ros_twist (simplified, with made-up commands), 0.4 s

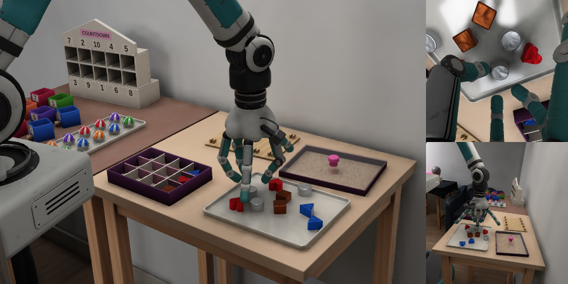R 483 -234 53, 0 0 -100, 0 100 0, 41, tips 0 -29 147, 109 -35 133, 17 23 146, -17 23 147, -113 -36 129. Camera -480 -670 613, 80 43 -42, 46 -89 -4

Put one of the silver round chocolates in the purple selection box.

twist: {linear: {x: 0.001, y: 0.003, z: -0.039}, angular: {x: 0.00, y: 0.00, z: 0.00}}
gripper: {position: 0.041}
thumb: {thumb_x: 0.000, thumb_y: 0.000, thumb_z: 0.000}
index: {index_x: 0.000, index_y: 0.000, index_z: 0.000}
middle: {middle_x: 0.000, middle_y: 0.000, middle_z: 0.000}
ring: {ring_x: 0.000, ring_y: 0.000, ring_z: 0.000}
little: {little_x: 0.000, little_y: 0.000, little_z: 0.000}
